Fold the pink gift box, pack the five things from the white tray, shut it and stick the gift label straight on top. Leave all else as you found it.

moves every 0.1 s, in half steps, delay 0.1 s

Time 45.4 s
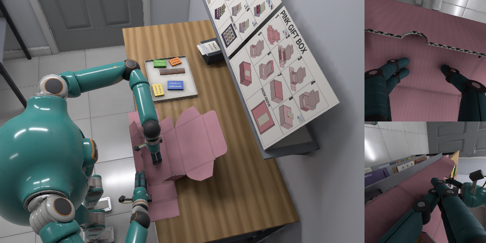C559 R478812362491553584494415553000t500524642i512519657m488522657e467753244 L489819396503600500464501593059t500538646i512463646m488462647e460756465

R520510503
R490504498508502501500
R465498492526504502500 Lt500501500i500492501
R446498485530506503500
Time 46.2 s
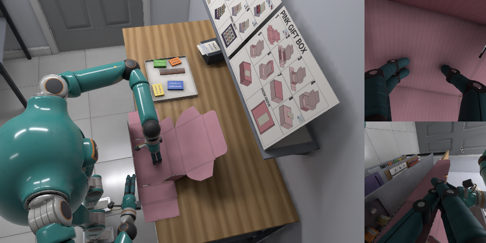C559 R466814356497538592498408538000t500524642i512519657m488523658e453762236 L489819396503600499464502593059t500539645i512463646m488462647e460756465

R489522443496496499500m500491499
R513512437486484500500e480462484
R531504428478472498500e514438492 Lm500500501
R530498444482476499500e520450499
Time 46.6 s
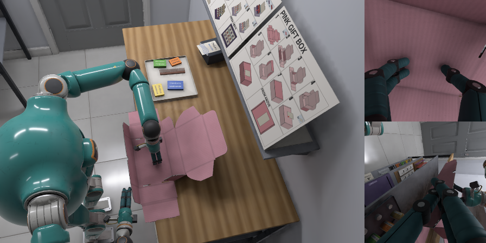C559 R465819343491545589495410544000t500524642i512519657m488523658e440761230 L489819396503600500464501593059t500538646i512463647m488462646e460756465

R514500476492488501500
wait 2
Li500490502
Li500490501
hold
R502502500
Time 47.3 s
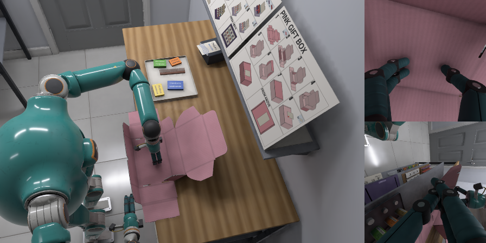C559 R467818337484550585491413549000t500524642i512519657m488523658e443755230 L489819396503600500464501593059t500538646i512463647m488462647e460756465

Lt500503500
R502502500
Li500489501m500501499
hold
R508500499498500500500
R529496497492496499500 Lt500503501
R549492498488492498500 Lm500499501
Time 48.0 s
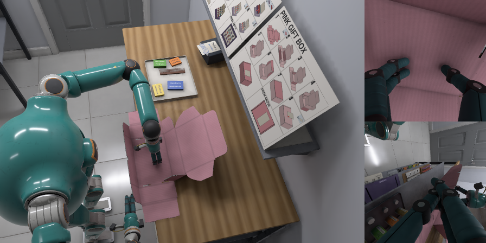C559 R469819337484551585491414550000t500524642i512519657m488523658e443755230 L489819396503600500464501593058t500538645i512463646m488463646e460756465

R561486509488494498500
R561484521488498498500 L498520502
R552482537486500498500 Li500489502
R538484551487500496500
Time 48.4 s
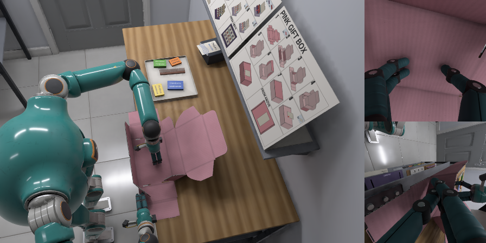C559 R481815340482559579487419557000t500524642i512519657m488523658e452755234 L489819396503600500464501593059t500538645i512463646m488462647e460756465

R522490561487498496500
R509496564488494498500e559518545
R502500561488492498500
R495506552487490496500 Lt500504501i500488502
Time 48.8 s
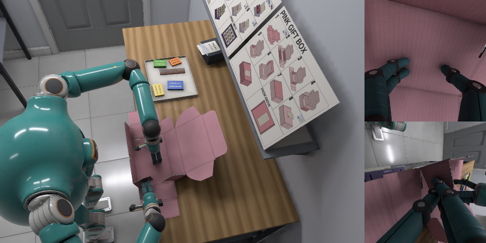C559 R485813353480566572483425564000t500524642i512519657m488523658e464759243 L489819396503600500464501593059t500538645i512463646m488462647e460756465

R483512542489488496500
R474514534490488496500
R474512524492492497500
R477510514494494499500
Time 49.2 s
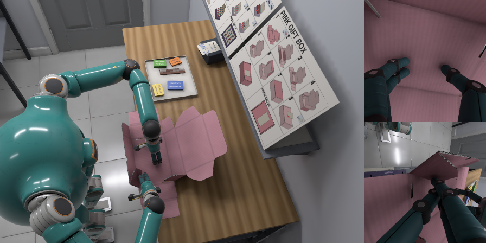C559 R480816362477573564475431568000t500524642i512519657m488523658e473763252 L489819396503600500464501593059t500539646i512463647m488462647e460756465

R485508507
R498500500500500500500
R520484479506506501500
R538472458510510504500 Li500487501
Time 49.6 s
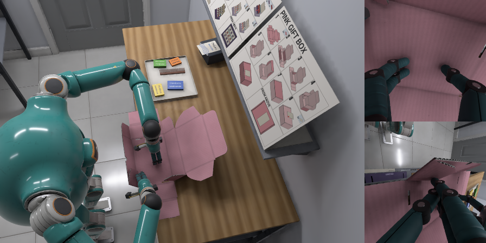C559 R478816363476574563474432569000t500524642i512519657m488523658e475764254 L489819396503600500464501593059t500538646i512463647m488462647e460756465

R534482445513514504500
R521498439515516505500
R500510429521520506500
R485512424525520506500e414466436
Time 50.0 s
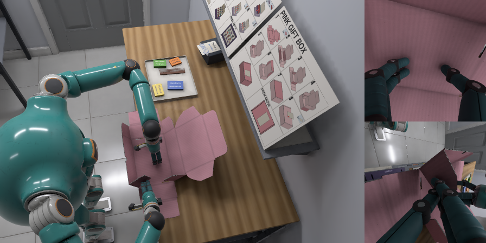C559 R484813350482565573484424563000t500524642i512519657m488523658e465758243 L489819396503600500464501593059t500538646i512463647m488462647e460756465

R471514434526518504500e421466450 Lt500505500
R466514448524516504500
R465514453522516504500
R462522459526516502500
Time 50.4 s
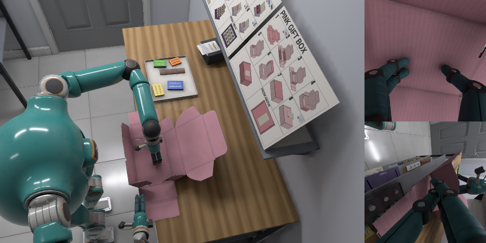C559 R478816336491550586495414550000t500524642i512519657m488523658e447752232 L489819396503600499464502593059t500539645i512463647m488462647e460756465

R463536465530520501500
R467550470535522500500
R477562480535518498500e382626514 Lm500500499
R493568495533512498500e399640542 Li500486501
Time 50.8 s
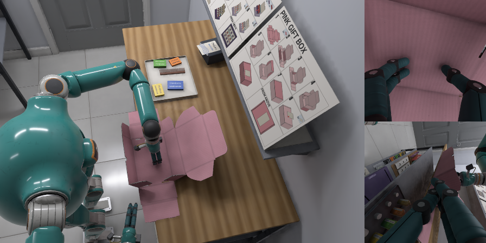C559 R470824329505529596501404529000t500524642i512519657m488523658e426764227 L489819396503600499464502593060t500539645i512463647m488462647e460756466

R516562515527506499500e443630559
R537546531518502499500e487608565 Lt500504501
R556522538510500500500e517578556 Lm500500501
R563498535502498500500e541542535
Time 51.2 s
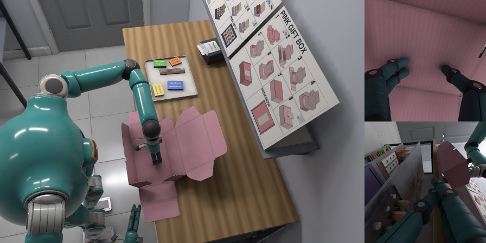C559 R475835333509510599501401510000t500524642i512519657m488523658e412792239 L489819396503600499464502593060t500539645i512462646m488462646e460756465

R543478522496494501500
R517462509494490501500m500490498
R503448505492490501500m500488498
R500440510487494502500m500488498
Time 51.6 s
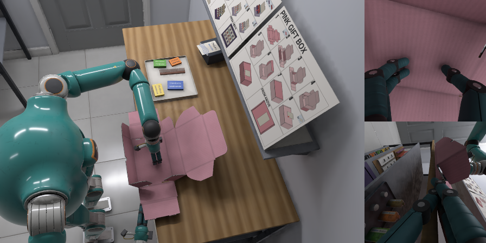C559 R482829337504513599500401513000t500524642i512519657m488522657e421795242 L489819396503600500464501593060t500539645i512462646m488462647e460756465

R497440520486498502500m500491499
R495446530488500500500m500492499e535446474 Lt500503501
R491458539492500501500e537460484
R491470541496500501500m500492499
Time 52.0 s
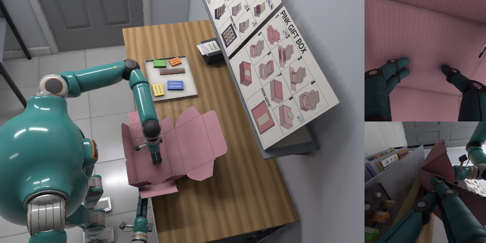C559 R481817342502523597500403523000t500524642i512518657m488522657e427784235 L489819396503600500464501593060t500539646i512462646m488462647e460756465

R493482531
R498490514498500500500 Lt500503500
R500492488490500500500m500492499
R498490463484498501500
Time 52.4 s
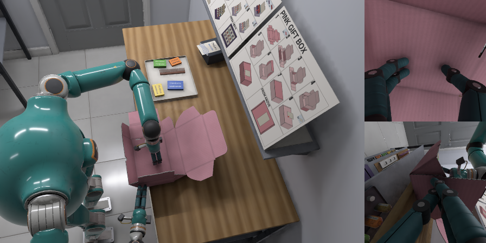C559 R480813347502525597501403525000t500524642i512518657m488522657e432780235 L489819396503600500464501593060t500539646i512462646m488462647e460756465

R485488449488494500500
R469486444496490501500 Lm500500499
R467478458502484500500e472468483
R478462476502478500500
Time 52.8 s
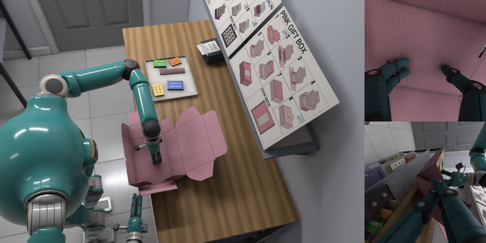C559 R475810336497532595499405532000t500524642i512519657m488522657e428769229 L489819396503600500464502593060t500539645i512462646m488462646e460756465

R501434496498474500500 Li500488501m500500501
R522420512494472499500 Lt500503501m500500501
R545444524487476496500e583484522
R563474535477484492500e592504534 L498514502502502500500
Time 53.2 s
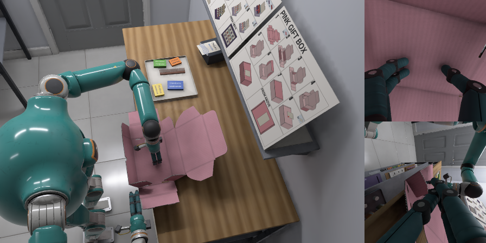C559 R476796336479535591492407535000t500524642i512519657m488522657e435761229 L489819396503600500464501593060t500539645i512461646m488462647e460756465

R569486544469488491500e599516548 L499490504498514502500
R570488551465492492500e605522561 L499462508491524505500
R557488559457498489500e604514569 L497444520482522499500t500499500i500502500
R534494565449504487500e604492577 L491448539472512495500i500510500
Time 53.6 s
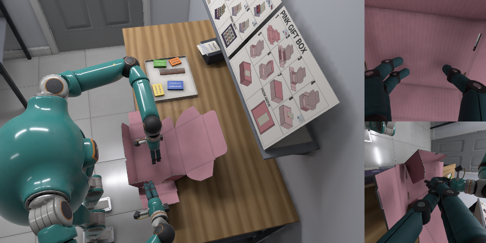C559 R490793346475558578483418555000t500524642i512519657m488522657e456764239 L489814397501600495475506597068t500541646i512451647m488462647e459754467

R516498572444508484500 L487458565461504493500t500498499i500511499
R509508579438512481500 L482472594449500491500t500498499
R503520580438512481500 L483482611445498489500
R497532575444508482500 L489492612447498489500
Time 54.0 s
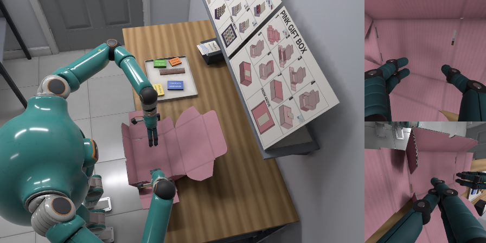C559 R494795361487588546479452585000t500524642i512519657m488522657e480760259 L485805413507593463479537590060t500539645i512461647m488462647e439751489

R493544564450504485500 L498502607451500490500i500501500
R489558553457500489500 L506506605455500488500e408498529
R489564543467500492500 L514508606457500489500
R491560527479500494500 L520512605459500489500
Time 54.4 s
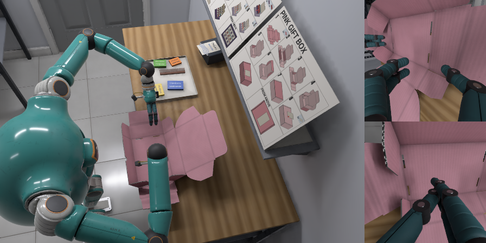C559 R492806374497599512478488597000t500524642i512519657m488522657e495758289 L486804436515573434483568571059t500539645i512462647m488462647e410750502

R495552515489500496500 L519512589467500492500
R497544508496500499500 L511506544483500495500
R498538502
R500530500500500500500 L499502496
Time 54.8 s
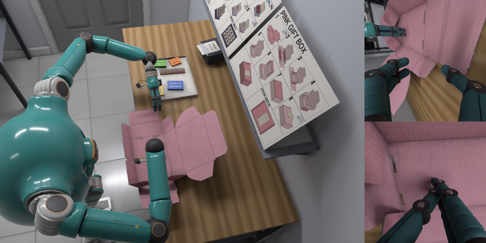C559 R491817377499600504478496597000t500524642i512519657m488522657e496763299 L489806451518558421487582556059t500539645i512462647m488462647e405757502

R500522498
R500524498
Ri500489498m500490499
Ri500488498m500489498
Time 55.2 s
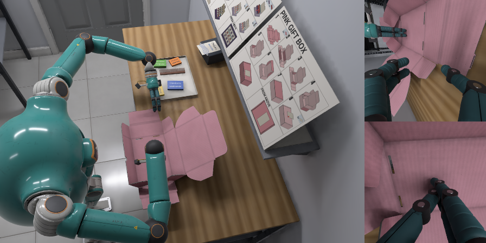C559 R491817377499600505477495597000t500524642i512518657m488521657e495764299 L489806450518558421487581557059t500539645i512462647m488462647e405757502

Ri500487498m500488498
Ri500486498m500484497
Ri500485497m500482497
Ri500487498m500487498 L506500501
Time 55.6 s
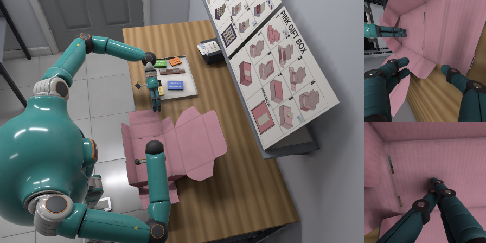C559 R491817377499600506477494597000t500523642i512517657m488521657e495764299 L489806450518558421487581557059t500539645i512462647m488462647e405757502

Rt500516489m500490498
Rt500515490i500485497m500494499 L504500503
hold
Rt500514490i500489498m500491499
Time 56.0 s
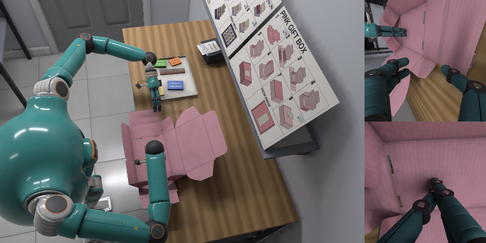C559 R491817377499600506477494597000t500523642i512519657m488521657e495764299 L489806451518558421487581557059t500539645i512462647m488462647e406757502

Ri500487498m500489498
Ri500486497m500488498 Lt500492503i500503502m500503502
Ri500484497m500487498 Lt500472505i500509505m500508505
Rt500516489i500483496m500485497 Lt500450500i500519508m500519508
Rt500514490i500482496m500491499 Lt500436487i500526507m500525507
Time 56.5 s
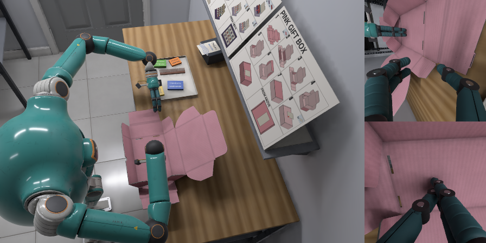C559 R491817377499600506477494597000t500523642i512518657m488520657e495764299 L489806451518558421487581557041t500524650i512466650m488466650e406757502

Ri500481495m500489498 Lt500447482m500520504
Rt500516489i500480495m500493499
Rt500515490i500479494 Lm500508499
Ri500478494m500488498 Lt500485490i500511499m500508499
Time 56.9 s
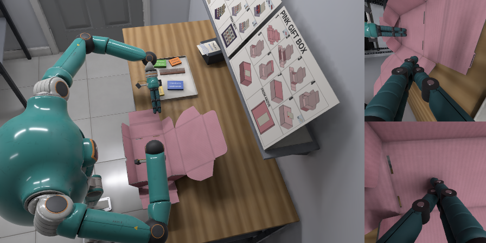C559 R491817377499600506477494597000t500523642i512518657m488519657e495764299 L489806451518558421487581557000t500479644i512477657m488477657e406757502

Ri500477493m500486497 L506504501m500509499
Rm500485497 L531528522504500503500i500512498
Ri500477493m500483497 L563558545508500503500i500512498
Ri500489498m500481496 L570564541508500501500t500485490i500512498e574538470
